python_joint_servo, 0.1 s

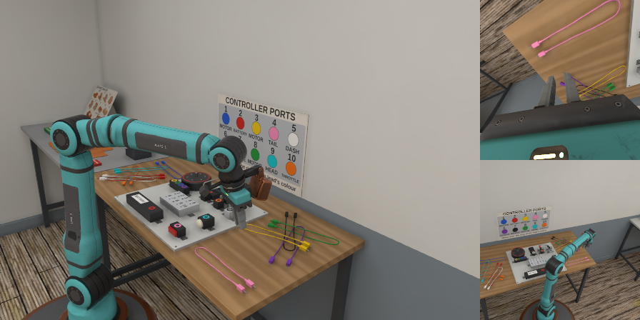R joints 72 -2 95 9 80 -50, 280 -560 184, 18 -8 -98, 38 92 0, 19. Base. Camera -463 -1189 725, 72 61 -33, 66 -75 3
arm.servo_j([1.252, -0.043, 1.661, 0.149, 1.393, -0.874])
arm.gripper.move(0.019)
base.move(0.000, 0.000, 0.000)

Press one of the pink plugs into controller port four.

arm.servo_j([1.278, -0.132, 1.818, 0.199, 1.094, -0.525])
